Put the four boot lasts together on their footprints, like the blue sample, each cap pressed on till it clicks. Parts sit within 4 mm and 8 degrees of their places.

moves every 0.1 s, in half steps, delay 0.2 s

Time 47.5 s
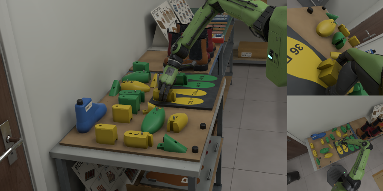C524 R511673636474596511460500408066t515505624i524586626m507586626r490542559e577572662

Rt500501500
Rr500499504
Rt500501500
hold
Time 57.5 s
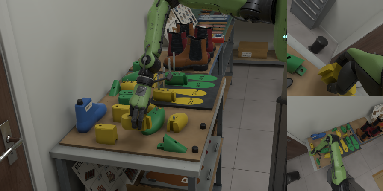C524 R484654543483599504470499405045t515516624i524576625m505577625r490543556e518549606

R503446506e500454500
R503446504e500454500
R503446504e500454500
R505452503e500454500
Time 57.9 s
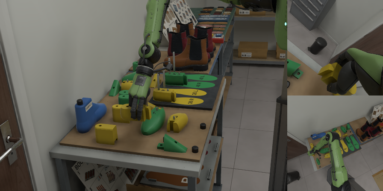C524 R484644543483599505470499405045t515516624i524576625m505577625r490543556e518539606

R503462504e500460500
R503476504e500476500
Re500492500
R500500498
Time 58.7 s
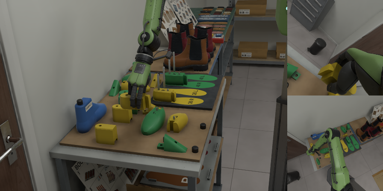C524 R484636544484599505470500405045t515516624i524576625m505577625r490543556e518531606

R502486500e500488500
R500478500e500480500
R500480500e500482500
hold
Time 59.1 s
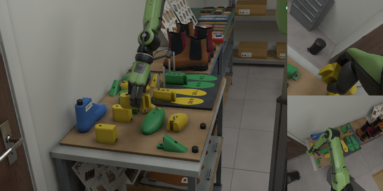C524 R484634544484599505470500405045t515516624i524576625m505577625r490543556e518529606

Rt503547481m500476491
hold
hold
hold
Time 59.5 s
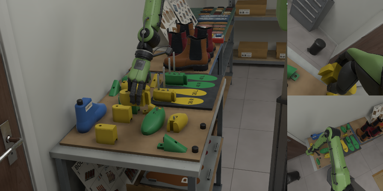C524 R484632544484599505470500405045t515516624i524576625m506577625r490543556e518528606

B500500498
B500500491
B500500477
B500500463
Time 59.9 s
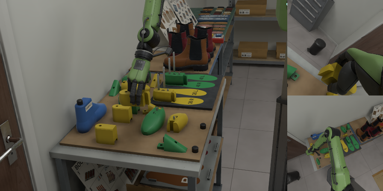C524 R484632544484599505470500405045t514517624i524576625m506577625r490543556e518528607

B500500450
R501498504 B500500440
B500500432
B500500427
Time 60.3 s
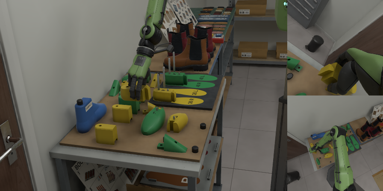C524 R485632561485599507459500409045t514517624i524576625m506577625r490543556e527528621

R502500500 B500500424
B500500422
B500500424
B500500428
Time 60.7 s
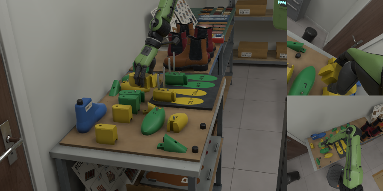C524 R492633593486599510440500420045t514517624i524576625m506577625r490543556e547528643

B500500435
Rt506547481 B500500444
R499498496 B500500455
B500500467
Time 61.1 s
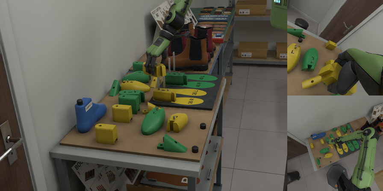C524 R505633620489599513425500433045t514517624i524576625m506577625r490543556e568528657

R497498496 B500500481
R497498496
R497498494
hold
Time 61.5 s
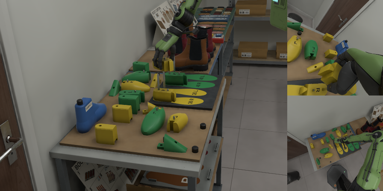C524 R512632631490599514420500440045t515517624i524576625m506577625r490543556e575528661

hold
hold
hold
R503506516502490500500
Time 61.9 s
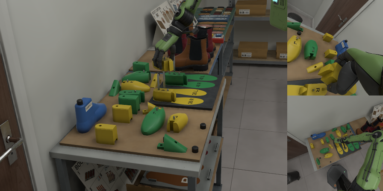C524 R512632630490599514420500440045t515517624i524576625m506577625r490543556e575527661

R506512531502480498500
R509516547504474497500
R510514553504468499500
R513510557502466500500
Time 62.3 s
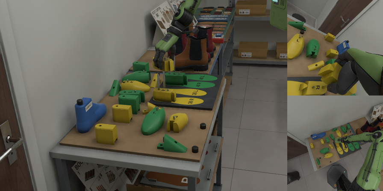C524 R512634634490599514426501433045t515517624i524576625m506577625r490543556e576529662

R517506556502466500500
R519502555502466500500
R521500555502468502500
R523494557501468504500
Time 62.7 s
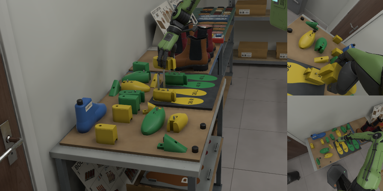C524 R515636646487598512445503417045t515517624i524576625m506577625r490543556e577531662

R527492554499468504500
R524490542498474502500
R515492526500484502500
R506494511500492500500
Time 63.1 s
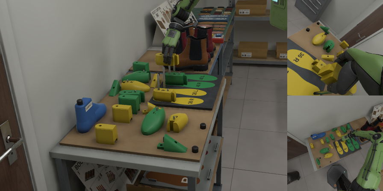C524 R520635658482598508465501406045t515517624i524576625m506577625r490543556e579532663

R502498502500498500500
hold
hold
R500500502502502500500
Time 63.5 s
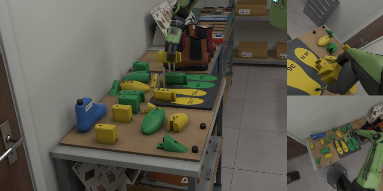C524 R522634660481598507470501404045t515517624i524576625m506577625r490543556e579533663

R498502502502504502500
hold
hold
hold
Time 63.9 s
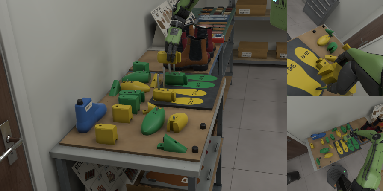C524 R522635661480598508469501405045t515517624i524576625m506577625r490543556e579533663

hold
R502500498
R502500498498500500500
R502498498
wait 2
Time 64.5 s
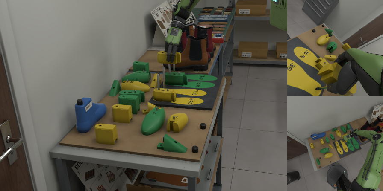C524 R522635660480598507469501405045t515517624i524576625m506577625r490543556e580533663

hold
R500504498e500506500
R500518498e500520500
R500534500e500534500
R500542500e500544500
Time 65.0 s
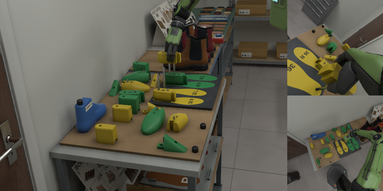C524 R522635660480598507469500405045t515517624i524576625m506577625r490543556e580535663

R498538500e500540500
R498526500e500528500
hold
hold
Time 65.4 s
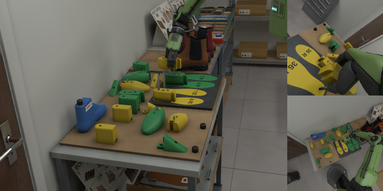C524 R522644660480598507469500405045t515517624i524576625m506577625r490543556e580543663

hold
hold
hold
R500502500
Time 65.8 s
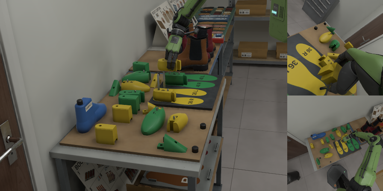C524 R522644660480598507469500405045t515517624i524576625m506577625r490543556e580543663

R502510498e500512500
R502524498e500526500
R500540500e500538500
R498552500e500546500
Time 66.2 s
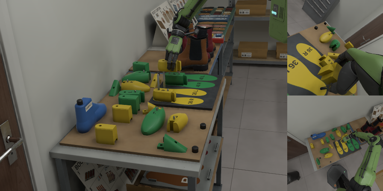C524 R522647660480598507469500405045t515517624i524576625m506577625r490543556e580545663

R500556500e502548500
R500552500e502546500
R498550500e500546500
R498550500e500546500
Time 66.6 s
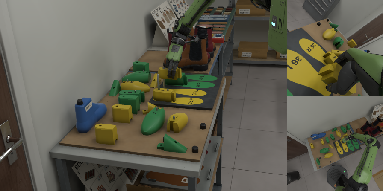C524 R522658660480598508468501405045t515517624i524576625m506577625r490543556e580555663

R498548500e500546500
R498548500t507547481i497474493m500476492e500546500
R498546500e500546500
R498538500e498544500
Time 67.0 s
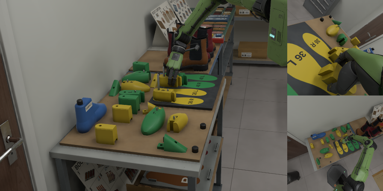C524 R522668660480598508468501405045t515517624i524576625m507577625r490543556e580565663

R500524500e498532500
hold
hold
hold
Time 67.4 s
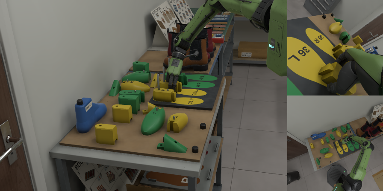C524 R522673660480598507469500405045t516517624i524576625m508577625r490543556e580571663

hold
Rt504541486i497478495m498479494
R500502500t501518497i499490499m499491498
Rt500499500i500501500m501500500
Rt501498500i501502500m501502500
R500502500t501498500i500503500m501503500
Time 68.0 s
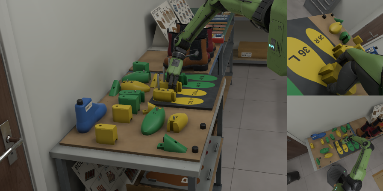C524 R522673660480598507469500405047t516515624i523577625m507578626r490543556e580571663

Rt500497500i500503500m500504500
Rt500490500i500509500m500509500r500499504
Rt499491500m499507500r500497506
Rt499495500i500504500m499503500r500497507
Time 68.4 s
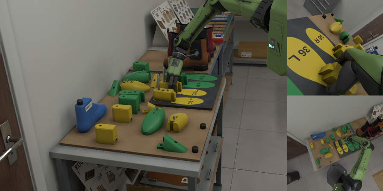C524 R522673660480598507469500405058t516510625i524583625m508583626r490543557e580571663

Rt499500500r500499506
hold
hold
R500498498t500501500r500500501
